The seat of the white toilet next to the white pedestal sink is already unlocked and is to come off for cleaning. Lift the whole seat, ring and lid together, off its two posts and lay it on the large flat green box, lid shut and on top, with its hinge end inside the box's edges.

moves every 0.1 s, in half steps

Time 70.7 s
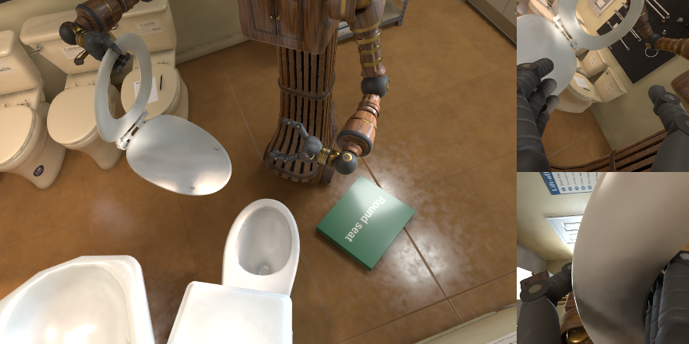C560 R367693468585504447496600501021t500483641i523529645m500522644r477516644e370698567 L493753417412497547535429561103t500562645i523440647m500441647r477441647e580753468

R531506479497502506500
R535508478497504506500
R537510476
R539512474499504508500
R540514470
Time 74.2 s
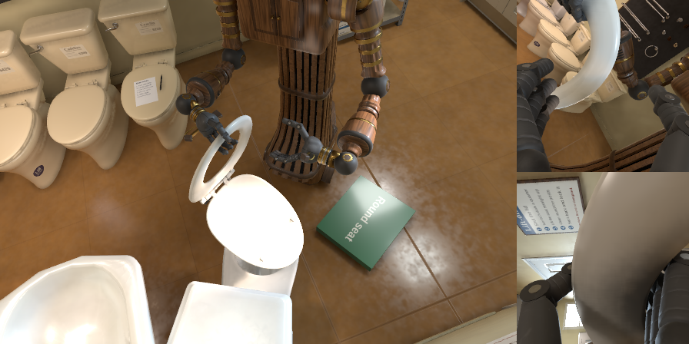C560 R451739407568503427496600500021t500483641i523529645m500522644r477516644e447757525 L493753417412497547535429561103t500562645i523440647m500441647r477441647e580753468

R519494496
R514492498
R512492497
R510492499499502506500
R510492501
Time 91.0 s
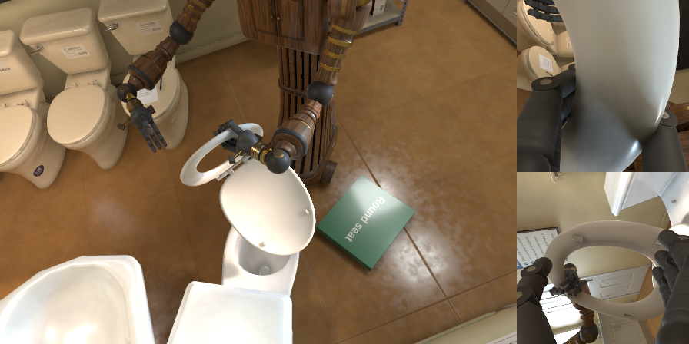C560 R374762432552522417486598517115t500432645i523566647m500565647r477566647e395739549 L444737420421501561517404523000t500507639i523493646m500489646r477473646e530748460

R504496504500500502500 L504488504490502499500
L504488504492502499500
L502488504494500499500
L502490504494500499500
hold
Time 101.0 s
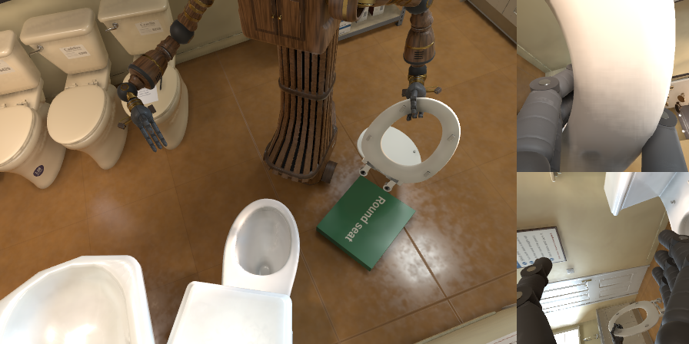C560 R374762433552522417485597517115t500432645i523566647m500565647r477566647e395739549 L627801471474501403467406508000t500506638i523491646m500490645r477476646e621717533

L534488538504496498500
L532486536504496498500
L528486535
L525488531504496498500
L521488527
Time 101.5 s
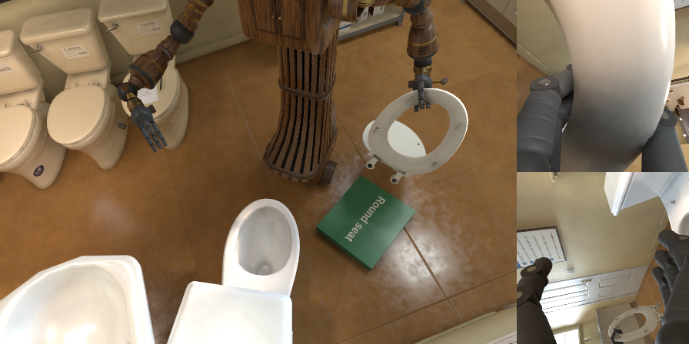C560 R374762433552522417485597517115t500432645i523566647m500565647r477566647e395739549 L636800480477502403467406506000t500506638i523491646m500490645r477476646e620718534

L518486522
L514486520502498498500
L512488515
L509490513
L507490511
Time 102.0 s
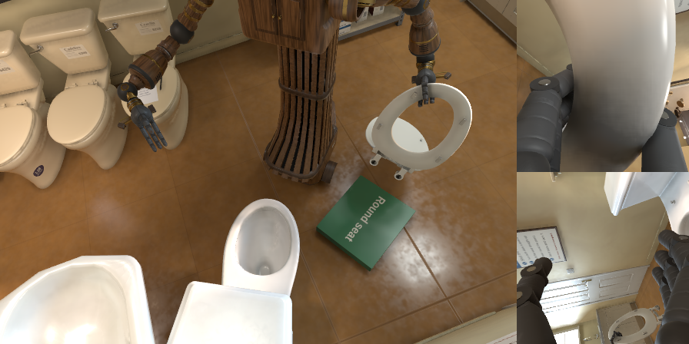C560 R374762433552522417485597517115t500432645i523566647m500565647r477566647e395739549 L640798485478501402467406506000t500506638i523491646m500490645r477476646e619719534

L503492508
L502492504
hold
hold
hold
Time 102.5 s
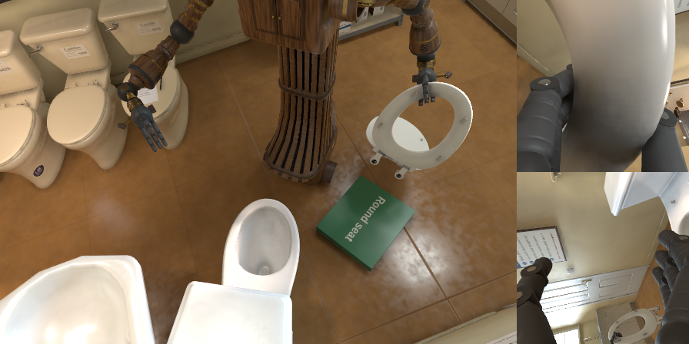C560 R374762433552522417485597517115t500432645i523566647m500565647r477566647e395739549 L641798486479501402467406506000t500506638i523491646m500490645r477476646e619719534

hold
hold
L498494502
L496496502
hold
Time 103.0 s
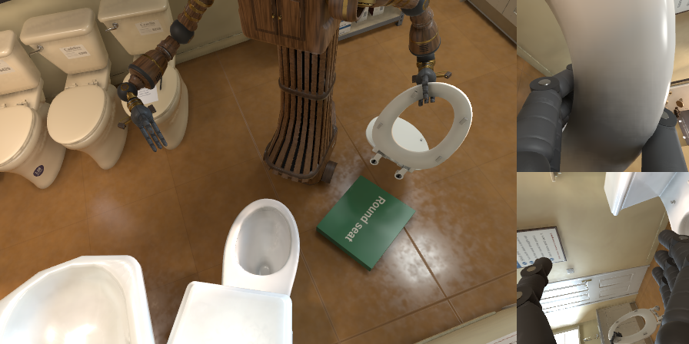C560 R374762433552522417485597517115t500432645i523566647m500565647r477566647e395739549 L641798486479501402467406507000t500506638i523491646m500490645r477476646e619719534

hold
L500492502
hold
R496506502 L500498502
R496514502e500514500 L500506502506500499500e506506505
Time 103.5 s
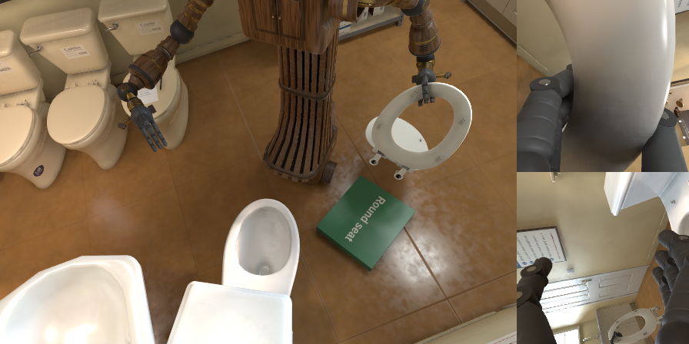C560 R374762433552522417485597517115t500432645i523566647m500565647r477566647e395739549 L641799486478501402467406507000t500506638i523491646m500490645r477476646e618720533

R498526500e500528500 L500518502e506516505
R498536500e500536500 L500528502e504528502
R498540502e502536498 L500532502e500534502
R498536502e500534500 L500526502e504526504
R496530502e498532500 L500522502e507520507
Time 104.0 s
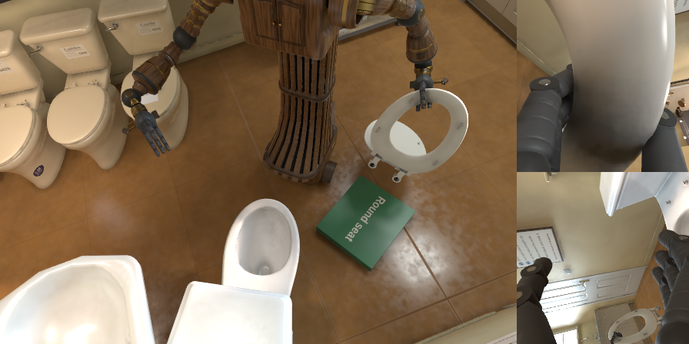C560 R375770433552522417485597517115t500432645i523566647m500565647r477566647e396747548 L641807486478501402467406506000t500506638i523491646m500490645r477476646e617730532

R496530502e498532500 L500522502e507520507
R496528502e498532502 L498520502e509516509
R498530500e500532502 L500520502e509518509
R498530500e500532502 L500520502e509516509
R498528502e498532502 L500520500e509518509
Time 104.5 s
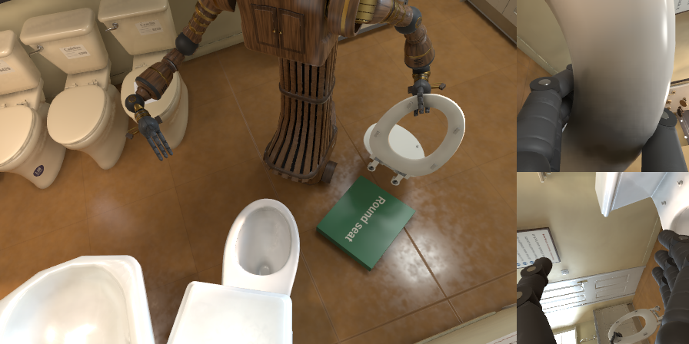C560 R375779433552522417485597517115t500432645i523566647m500565647r477566647e396755548 L641816486478501402467406506000t500506638i523491646m500490645r477476646e617738532

R496526502e498532502 L500520502e509518509
R496528502e498532502 L500520502e509518509
R496528502e498532502 L500520502e509518509
R498530502e498532502 L500520502e509518509
R498530500e500532502 L500520502e509518509
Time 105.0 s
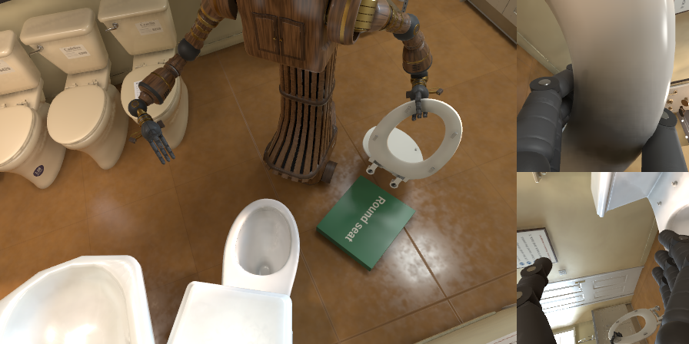C560 R374787433552522417485597517115t500432645i523566647m500565647r477566647e396762548 L641824486478501402467406506000t500506638i523491646m500490645r477476646e617746532

R498528500e500532500 L500520502e509516509
R496528502e498532502 L500520502e507518507
R496528502e498532502 L500520502e507520507
R498528502e498532502 L500520502e509518509
R498528500e498532502 L500520502e509516509
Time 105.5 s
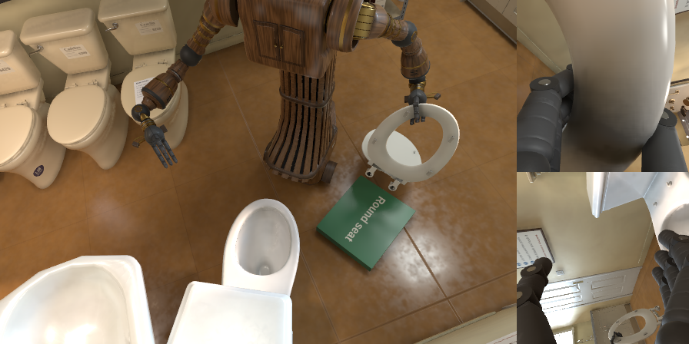C560 R374794433552522417485597517115t500432645i523566647m500565647r477566647e396770548 L641831486478501402467406506000t500506638i523491646m500490645r477476646e617754532

R498528500e498532502 L500518502e511514511
R498530502e498532502 L500520502e509518509
R498528502e498532502 L500520502e509516509
R496528502e498532502 L500520502e509518509
R496530502e498532500 L502522502e507520507
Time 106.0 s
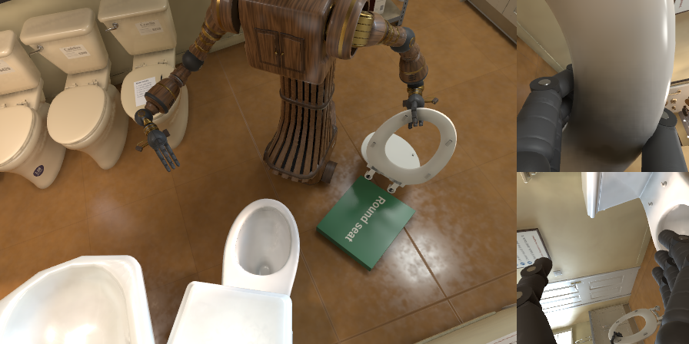C560 R374802433552522417485597517115t500432645i523566647m500565647r477566647e396778548 L640839486478501402467406506000t500506638i523491646m500490645r477476646e617761532

R498530500e498532502 L500520500e509518509
R498530500e500532502 L500522502e507518509
R498528502e498532502 L500520502e509518509
R498528502e498532502 L500520502e509518509
R498526502e498532502 L502516502e511512511
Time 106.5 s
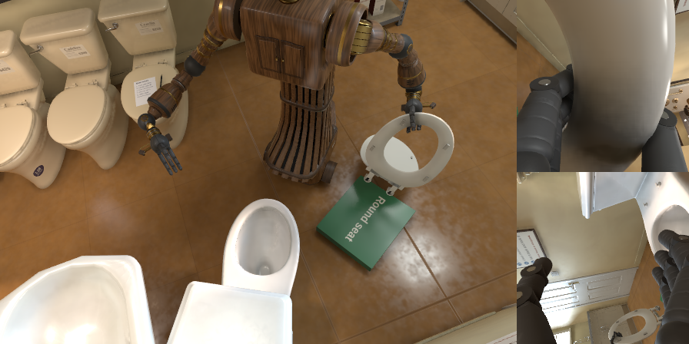C560 R374810433552522417485597517115t500432645i523566647m500565647r477566647e396786548 L640847486478501402467406506000t500506638i523491646m500490645r477476646e617769532

R498518500e495528506 L500510502e516502516
Re495518506 Le511500511
hold
R496500502
hold
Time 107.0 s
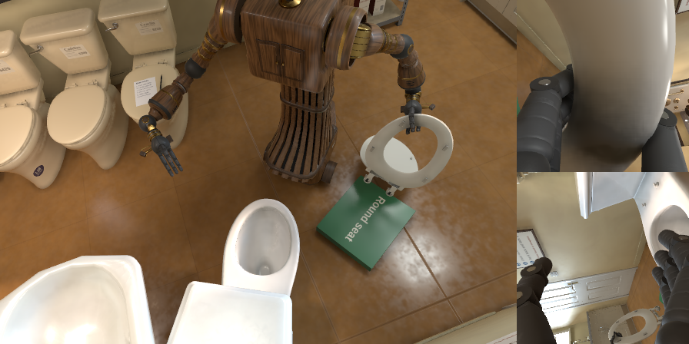C560 R374813433552522417485597517115t500432645i523566647m500565647r477566647e395789549 L640849486478501402467406506000t500506638i523491646m500490645r477476646e618770533

hold
L504494502
L506494505e502506500
Re496508502 L507492507e502508500
L509492507e507504505
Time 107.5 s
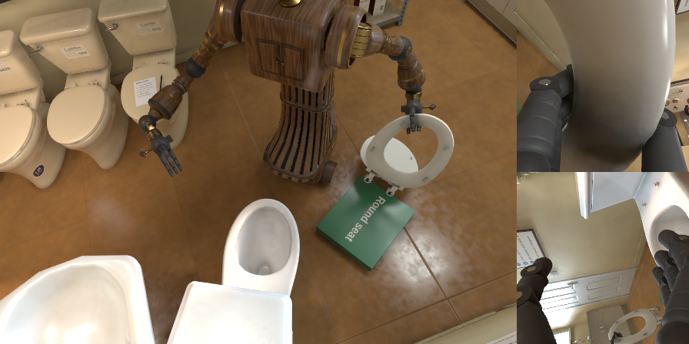C560 R374812433552522417485597517115t500432645i523566647m500565647r477566647e395789548 L641849486478501402467406506000t500506638i523491646m500490645r477476646e617772532

Re498510504 L513492508e508504503
L513492510e506506503
Re498512504 L511494507e506506505
L509492507e509502507
Re498510504 L506494505e507500507
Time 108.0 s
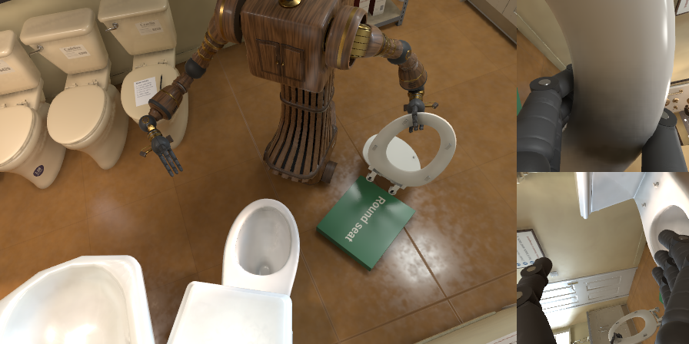C560 R374813433552522417485597517115t500432645i523566647m500565647r477566647e395789549 L644850488478501402467406506000t500506638i523491646m500490645r477476646e616775530

Re498508504 Le507498509
Re497512506 Le509496511
Re495512506 Le511494513
Re495510506 Le511494513
Re495510506 Le511494511
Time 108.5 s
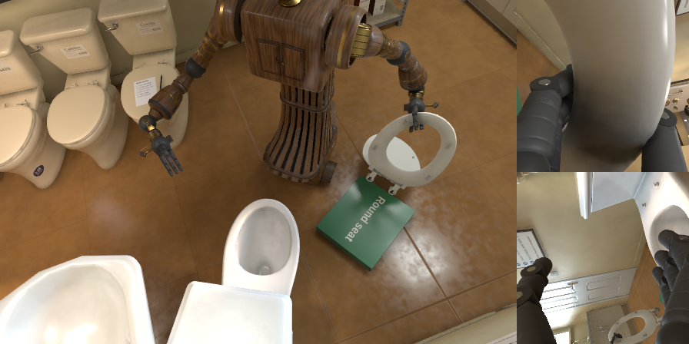C560 R374813433552522417485597517115t500432645i523566647m500565647r477566647e396789548 L645849488478501402467406506000t500506638i523491646m500490645r477476646e616775529

hold
hold
R498502502
R498512502e500512500 L502506502e500512500
R498528500e502524498 L502522502e496532496
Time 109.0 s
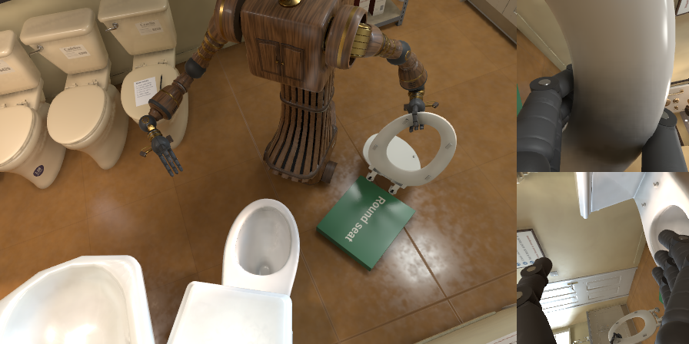C560 R374814433552522417485597517115t500432645i523566647m500565647r477566647e396789548 L645850488478501402467406506000t500506638i523491646m500490645r477476646e615776529

R498542500e502536496 L500534500e495546493
R498538500e500536500 L502530502e500538500
R496530502e498532502 L502522502e509522511
R496524502e498530502 L504518502e514512518
R498514502e495528507 L504510504e523492531
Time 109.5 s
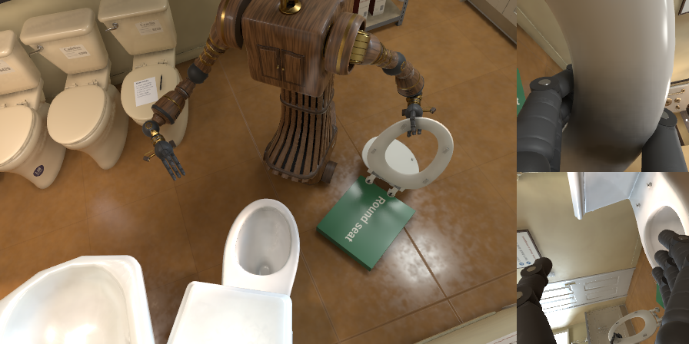C560 R374823433552522417485597517115t500432645i523566647m500565647r477566647e396797548 L645859488478501402467406506000t500506638i523491646m500490645r477476646e614787527

Re495518507 L502498504
hold
L500492502500500500500
hold
L498494500
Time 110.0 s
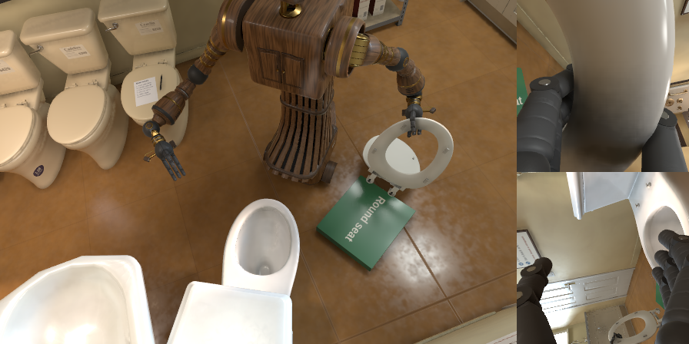C560 R374823433552522417485597517115t500432645i523566647m500565647r477566647e395799549 L645860488479502402466406505000t500506638i523491646m500490645r477476646e616785530

L496496496
L493500491504500498500
L489502487
L488504485504500496500
L486506482506500497500
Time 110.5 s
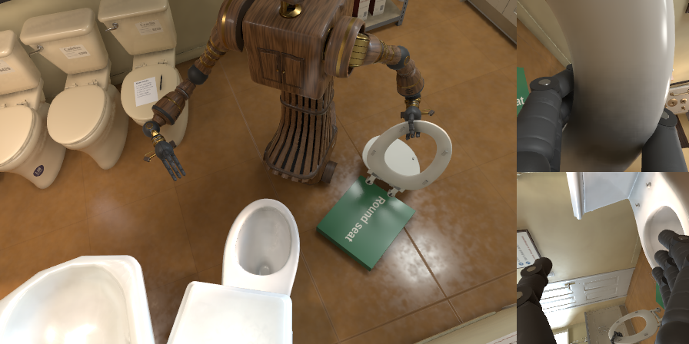C560 R374823433552522417485597517115t500432645i523566647m500565647r477566647e395799549 L643862486479504402465406504000t500506638i523491646m500490645r477476646e617783531

L484506482506500497500
L482508478504500496500
L483510476506500497500
L483510476509500495500
L482510478507502495500
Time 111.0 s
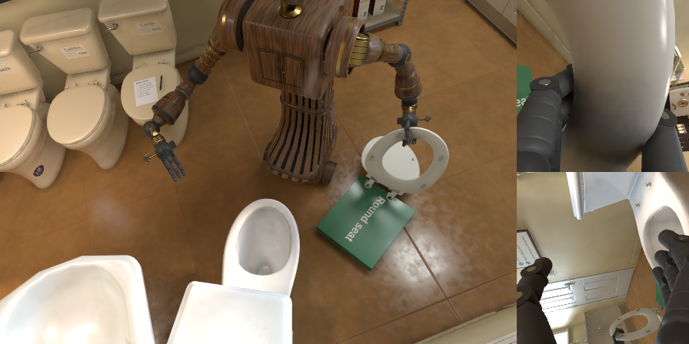C560 R374823433552522417485597517115t500432645i523566647m500565647r477566647e395799549 L638867479480509402461408499000t500506638i523491646m500490645r477476646e619781532

L482510478507502495500
L481510476507500495500
L482510478506500497500
L484510478506500497500
L486508480507500495500
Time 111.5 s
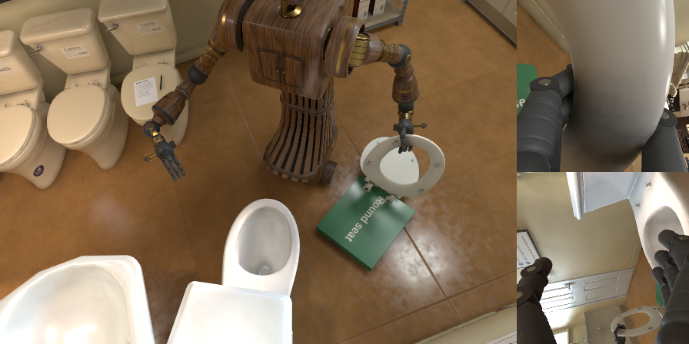C560 R374823433552522417485597517115t500432645i523566647m500565647r477566647e395799549 L634871472480514403458409496000t500506638i523491646m500490645r477476646e619782531

L488506483
L489504487504502496500
L487502492505500494500
L484498502503500492500
L481496512501500492500
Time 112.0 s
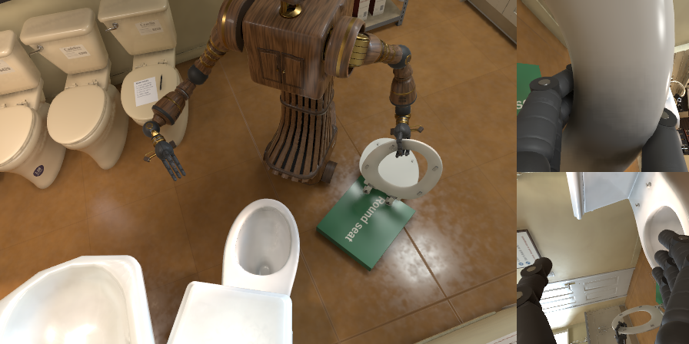C560 R374823433552522417485597517115t500432645i523566647m500565647r477566647e395799549 L630874469481516403455411494000t500506638i523491646m500490645r477476646e618782531

L478496516499500490500
L474496517497500490500
L472498519497498488500
L470498519498498486500
L470498519496500483500
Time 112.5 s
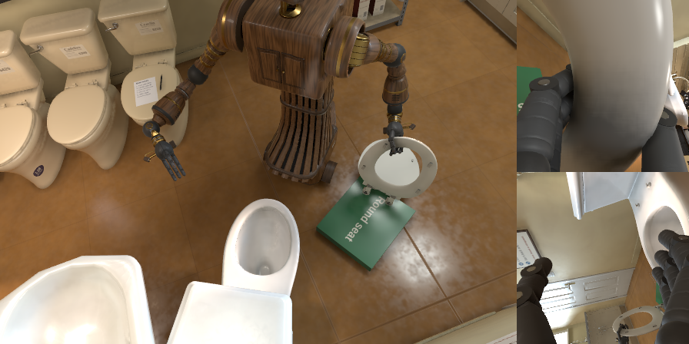C560 R374824433552522417485597517115t500432645i523566647m500565647r477566647e395799549 L622875473484514402448415497000t500506638i523490646m500490645r477477646e614783536

L470500519496500483500
L468502518496498483500
L468500516496498483500
L472500515496500485500
L474500513496500485500t500494498i500515494m500511497r500510498
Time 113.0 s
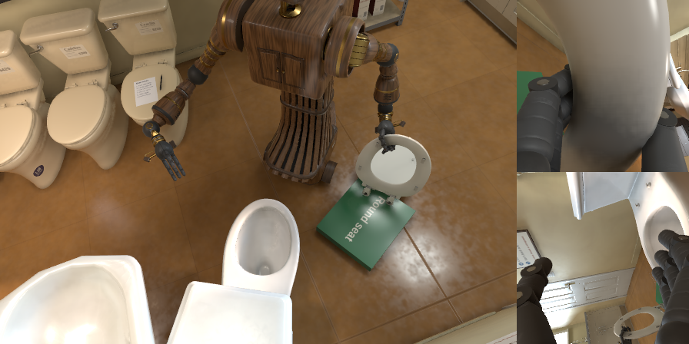C560 R374824433552522417485597517115t500432645i523566647m500565647r477566647e395799549 L614877477486510401440420500000t500506639i523489646m500491645r477479645e608786539

L475502511498498484500
L479500510498498486500i500514495
L481498510496498485500
L483498508498498486500
L487498507498498486500
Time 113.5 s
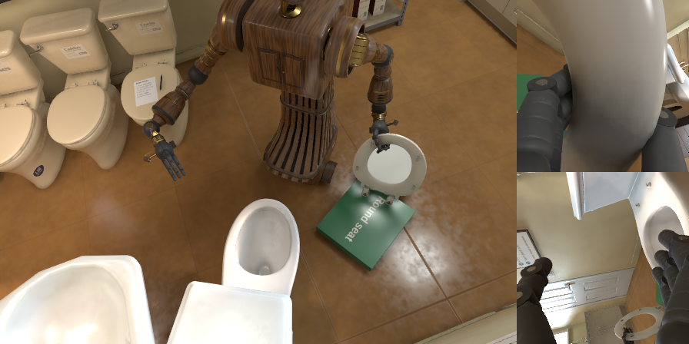C560 R374824433552522417485597517115t500432645i523566647m500565647r477566647e395799548 L609878479488508401434425501000t500506639i523488646m500491645r477480645e604788541

L489498507
L493496505497500490500i500516494r500506499
hold
hold
hold
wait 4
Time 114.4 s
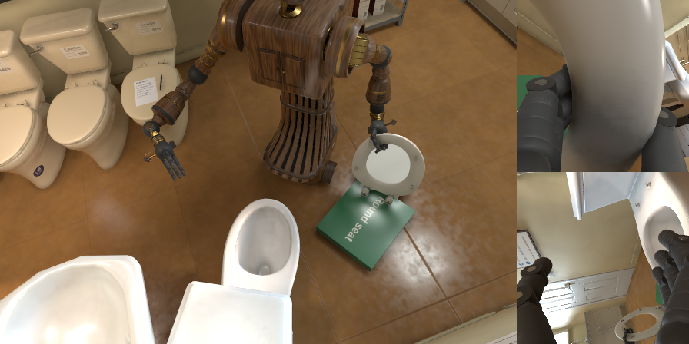C560 R374824433552522417485597517115t500432645i523566647m500565647r477566647e395799548 L607879480488507401433426503000t500506639i523487646m500491645r477481645e602789541

L500500500497498494500t500497499i500509497m500506498r500503499
L500502500t500499500i500501500m500501500r500501500
L500502502t500501500i500499500m500499500r500499500
L500504502t500502500i500499500m500498500r500498500
L498504500t500502500
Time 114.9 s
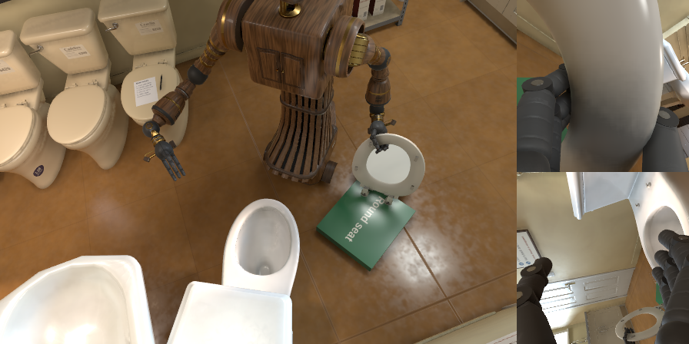C560 R374824433552522417486597517115t500432645i523566647m500565647r477566647e396799548 L607879480489506401431427503003t500509639i523483647m500488646r477478645e601791539

L500506500r500499500
Li500502499
hold
Li500502499
Lm500502499
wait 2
L496500496502500500500
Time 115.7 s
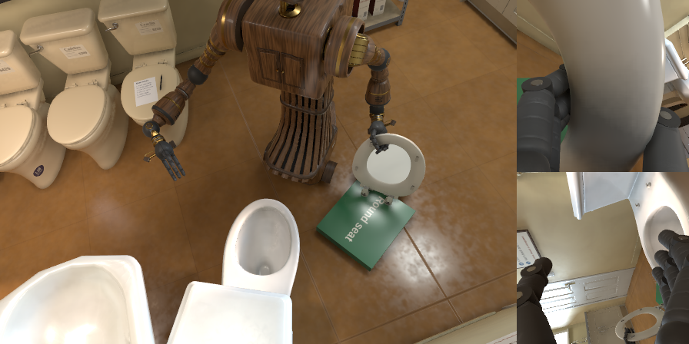C560 R374824433552522417486597517115t500432645i523566647m500565647r477566647e396799548 L607880480489507401431428503004t500510639i523484646m500488645r477478645e601791539

L493500491
L491498489502500498500
L491498487502500498500t500499500
L490498483502500498500
L488498479504502498500m500502499
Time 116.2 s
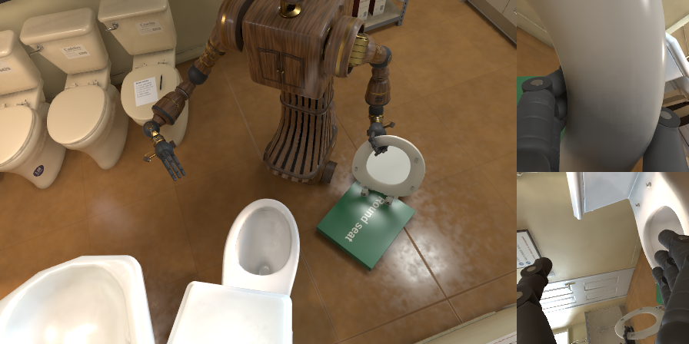C560 R374824433552522417486597517115t500432645i523566647m500565647r477566647e395799548 L605880477488510401429429501004t500509639i523484646m500487646r477477645e602789540

L487498476504502496500m500503499
L485498476504502496500
L481496472504502496500r500502500
L480496467506502497500
L480498465506502497500m500504500
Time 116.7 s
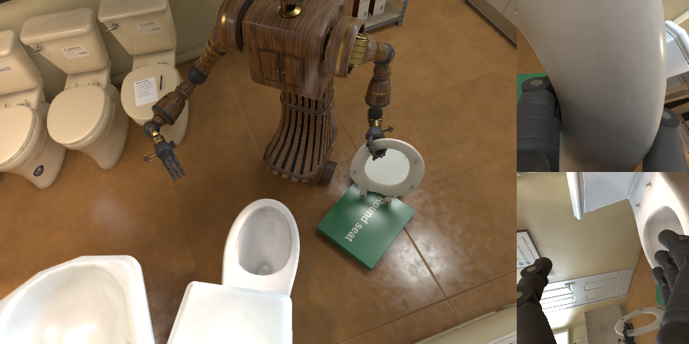C560 R374824433552522417485597517115t500432645i523566647m500565647r477566647e395799549 L601880470487516402427432499004t500509639i523483646m500487645r477477646e605787541

L480498463506502497500
L478496459509504495500
L476496459509506493500i500504500r500502499
L475498457509506493500
L475498455511506493500i500506500
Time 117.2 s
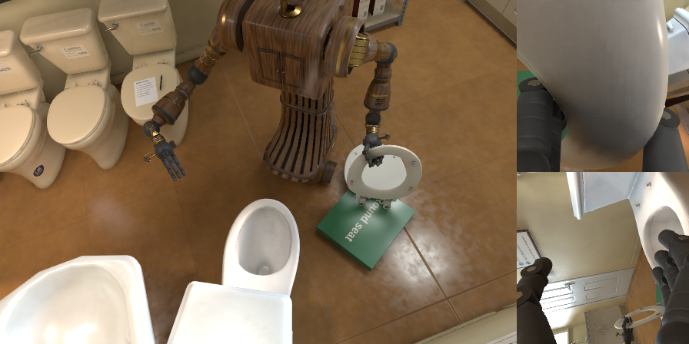C560 R374823433552522417485597517115t500432645i523566647m500565647r477566647e395799548 L596881461485522404425434496003t500509639i523481647m500489646r477478645e607786541

L475498457513506493500m500503499
L473500455513506493500i500508499
L475502457511506491500
L476504459511506491500t500500499i500508498m500502499
L478506461511506493500i500508498r500500501
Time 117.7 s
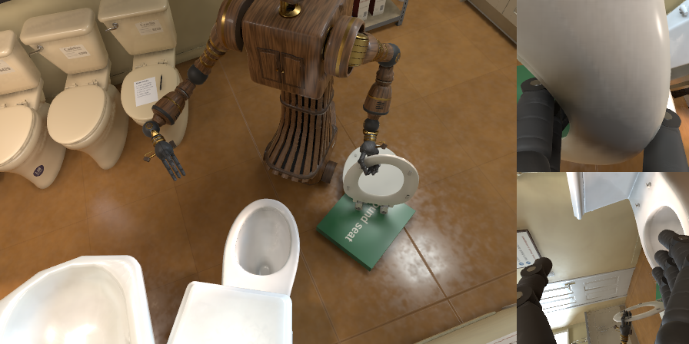C560 R374824433552522417486597517115t500432645i523566647m500565647r477566647e395799549 L589882449482533407422438493003t500510639i523483647m500490645r477479645e610785538

L478508463509506493500t500499499i500508498
L480510465509504493500m500501500r500499501
L482512468507504495500t500497500i500506499r500499500
L485512472507504495500m500499500
L487512472506504497500
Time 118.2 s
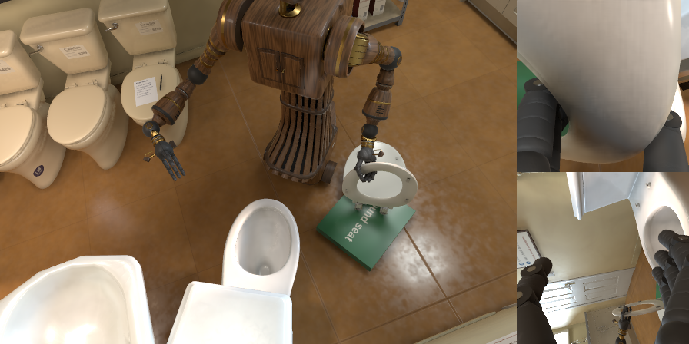C560 R374824433552522417486597517115t500432645i523566647m500565647r477566647e396799548 L584884442480540411419441491004t500511639i523486646m500489646r477477646e611787534

L487512474504504496500t500496499i500504499
L489510477502502496500i500503499
L488508481502502498500
L490508483502502498500i500501500m500502500
L492508485502502498500r500502499
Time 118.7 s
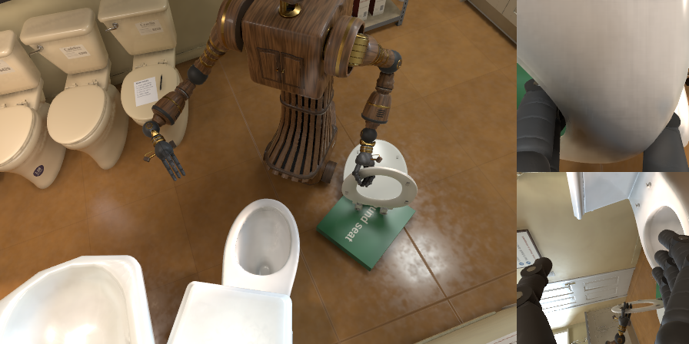C560 R374824433552522417486597517115t500432645i523566647m500565647r477566647e395799548 L581886436479544413418443491005t500509639i523487646m500487646r477477646e611789532

L493508487502502498500i500500501
Lm500503499
Li500499500m500504499
Lt500497500
Lm500504499
L498504496
L497504492r500502500
L496504485m500505499
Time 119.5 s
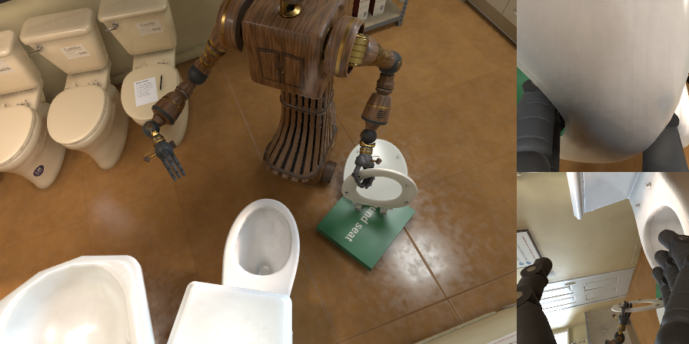C560 R374824433552522417486597517115t500432645i523566647m500565647r477566647e395799548 L580886435479545413418444491004t500509639i523485647m500487646r477477645e611789531

L494504481
L495504477500500500500t500498499
L493504473r500502500
L493504471
L491504469500502500500m500506499
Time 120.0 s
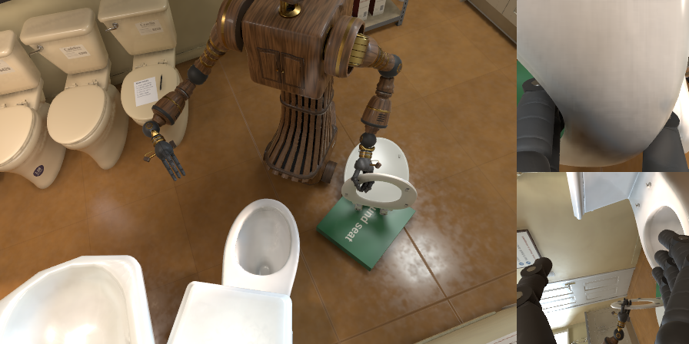C560 R374824433552522417486597517115t500432645i523566647m500565647r477566647e395799548 L579886429479546414417444491004t500509639i523485647m500487646r477477645e611792528

L492506467
L490506465
L488506462500502500500r500502500
L489508458i500499500
L489508454502500500500t500499499m500507499r500502500
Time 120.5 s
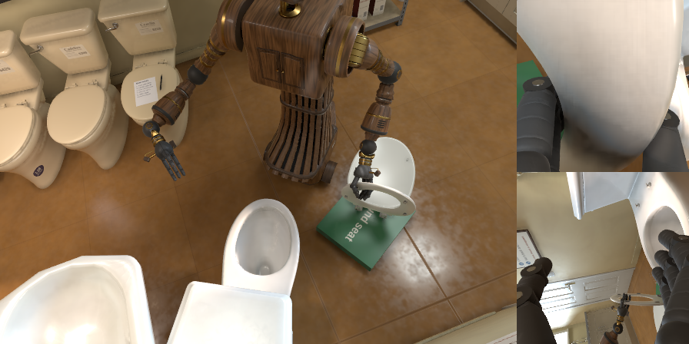C560 R374824433552522417486597517115t500432645i523566647m500565647r477566647e395799549 L576888420477546415417445492004t500509639i523485647m500488646r477478645e610796521

L489510454504500500500r500502500
L489512452504502500500
L490512450504504500500m500507498
L489514452504504500500
L489514454506504501500m500507498r500499500
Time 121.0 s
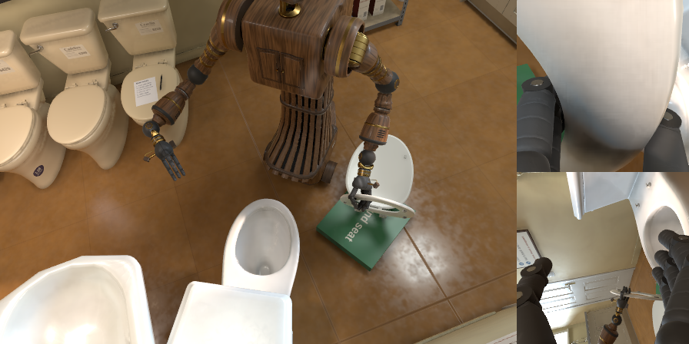C560 R374824433552522417486597517115t500432645i523566647m500565647r477566647e395799549 L573891407476550417417446491004t500510638i523484647m500489646r477480645e607801512

L491516455506504501500t500497500
L491516457506502501500r500499500
L491518459508502501500r500502500
L492516465508504501500r500505500
L491514473506504501500t500495499m500505499
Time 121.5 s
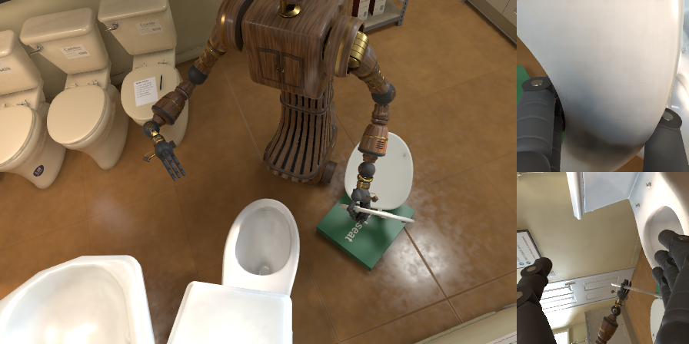C560 R374824433552522417486597517115t500432645i523566647m500565647r477566647e395799548 L570896395475556421416447488004t500511639i523484647m500490645r477480645e603806502

L490512481506502501500
L491508487504502500500t500494499m500504499
L495504493502502500500
L496500502t500493498m500503499
hold
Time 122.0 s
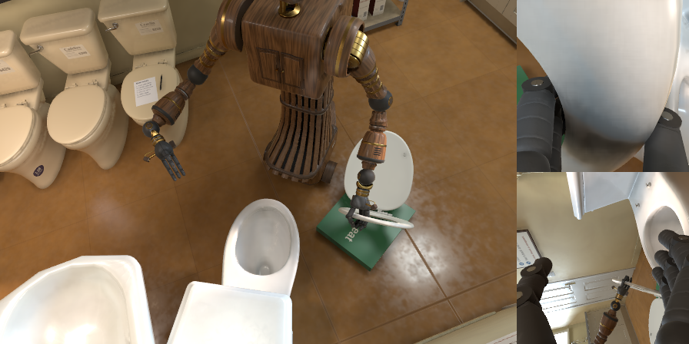C560 R374824433552522417486597517115t500432645i523566647m500565647r477566647e395799548 L569899389476560423415449487004t500511640i523484647m500490645r477483645e599808496

Lt500492498
Lt500492498m500503499
Lm500503499
Lm500503499
L499496510500502502500t500493498r500501500
L497498506502502500500m500503499
L496502504502502500500
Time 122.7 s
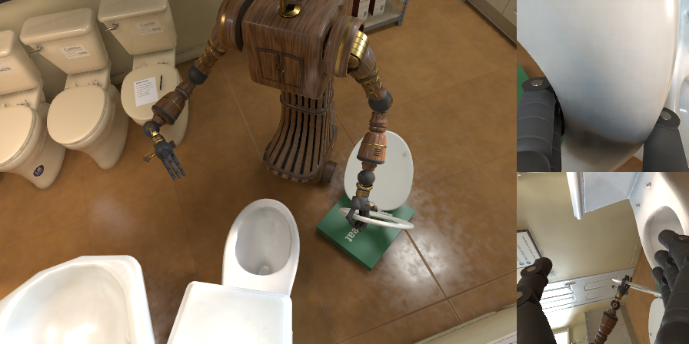C560 R374824433552522417486597517115t500432645i523566647m500565647r477566647e395799548 L569900388476561424415449486003t500509639i523484647m500489645r477483646e599809495

L494504501502502500500r500501499
L492504499504504500500t500493497
L492506497504504500500r500501499
L491506495504504500500m500503500r500501500
L491508493504506500500
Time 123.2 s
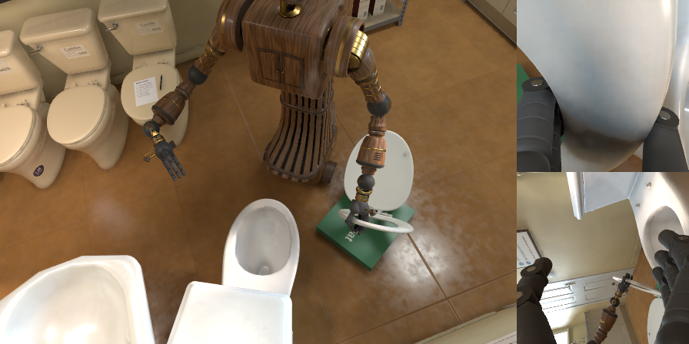C560 R374824433552522417486597517115t500432645i523566647m500565647r477566647e395799548 L568902385475564427414451486002t500507638i523484647m500488645r477484645e597810491

L489510491504506502500t500495499
L489512489506504503500t500496499
L489512489506506501500m500505499r500502500
L487512488504506500500t500497499
L487510488504506502500m500506499
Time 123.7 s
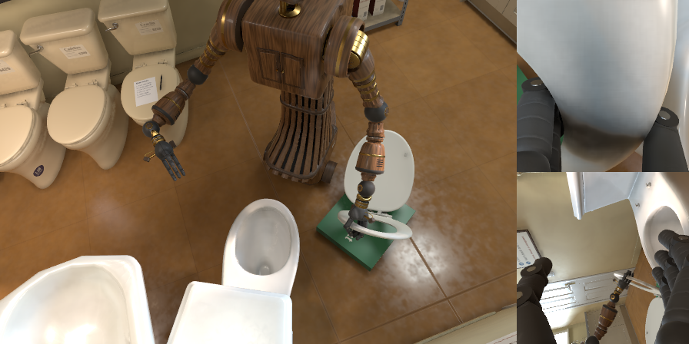C560 R374824433552522417486597517115t500432645i523566647m500565647r477566647e395799549 L565906380473568432414452486003t500508638i523484647m500487646r477483645e594811484

L489510489504506504500
L491508489504506504500
L491506491504506502500t500497500i500501500m500507499
L493506493m500507498
L493504493502504504500t500497499m500508498
